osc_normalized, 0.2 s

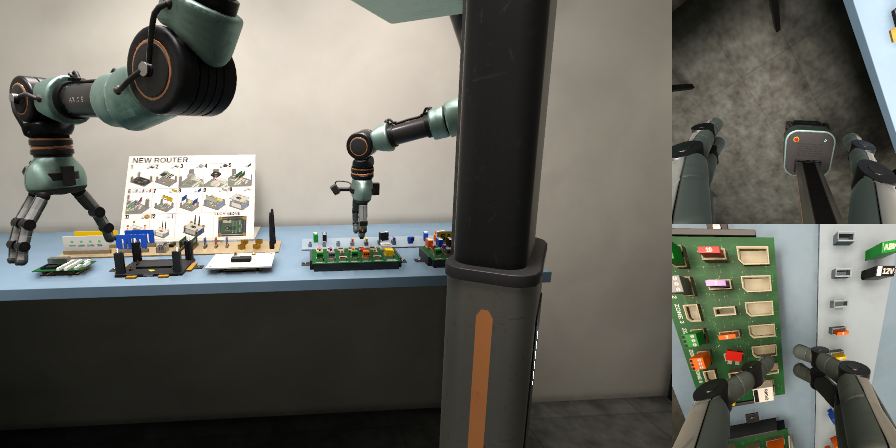R 293 -386 74, 8 -12 -99, 53 -84 14, 20, tips 0 -19 145, 12 18 147, -12 17 147. L 545 238 155, 0 0 -100, 0 -100 0, 126, tips 0 75 145, 12 -74 147, -12 -74 147. Base. Camera -186 606 334, 48 -85 -21, -87 -49 -1

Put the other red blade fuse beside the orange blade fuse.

[-0.007, 0.006, 0.003, 0.000, 0.000, 0.000, 0.66, 0.000, 0.000, 0.000, 0.000, 0.000, 0.000, 0.000, 0.000, 0.000, 0.000, 0.000, 0.000, 0.000, 0.000, 0.000, -1.00, 0.000, 0.000, 0.000, 0.000, 0.000, 0.000, 0.000, 0.000, 0.000, 0.000, 0.000, 0.000]
